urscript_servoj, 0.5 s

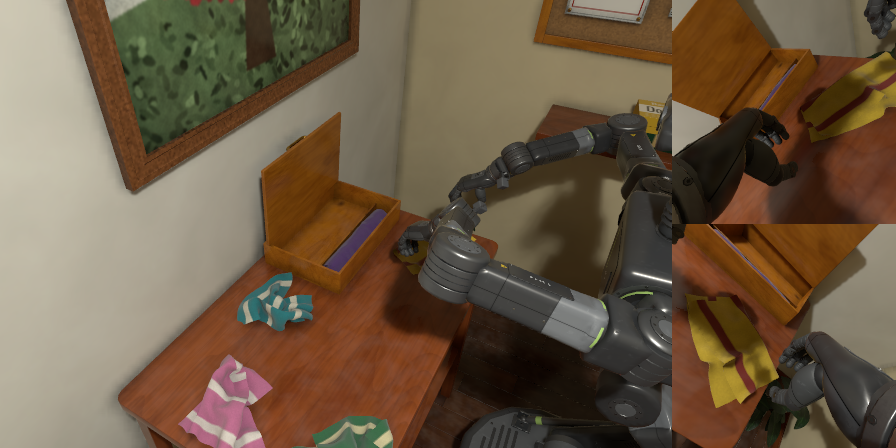R joints 100 80 -106 120 60 -52 46, 452 -342 97, 1 0 -100, 100 9 1, 39, tips 15 19 124, 21 74 126, 4 74 125, -12 74 122, -28 76 109. L joints 109 12 -113 99 63 -54 77, 493 -65 114, 0 0 -100, -91 42 0, 37, tips 15 -21 124, 21 -73 125, 4 -73 125, -13 -74 121, -27 -75 110. Torso joints 262. Camera 237 894 982, 37 -69 -62, -88 -47 0
servoj([1.7492, 1.3920, -1.8550, 2.0908, 1.0409, -0.9043, 0.8070]) # right
rq_move(150) # right
set_thumb([0.015, 0.019, 0.124]) # right
set_index([0.021, 0.074, 0.126]) # right
set_middle([0.004, 0.074, 0.125]) # right
set_ring([-0.012, 0.074, 0.122]) # right
set_little([-0.028, 0.076, 0.109]) # right
servoj([1.8953, 0.2095, -1.9640, 1.7336, 1.0998, -0.9396, 1.3358]) # left
rq_move(156) # left
set_thumb([0.015, -0.021, 0.124]) # left
set_index([0.021, -0.073, 0.125]) # left
set_middle([0.004, -0.073, 0.125]) # left
set_ring([-0.013, -0.074, 0.121]) # left
set_little([-0.027, -0.075, 0.110]) # left
set_torso([0.262])

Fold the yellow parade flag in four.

servoj([1.7407, 1.3603, -1.8375, 2.1446, 0.9101, -1.0738, 1.1189]) # right
set_thumb([0.015, 0.020, 0.125]) # right
set_ring([-0.012, 0.074, 0.121]) # right
servoj([1.8369, 0.0733, -1.9446, 1.6041, 1.1030, -0.9069, 1.2804]) # left
set_torso([0.263])
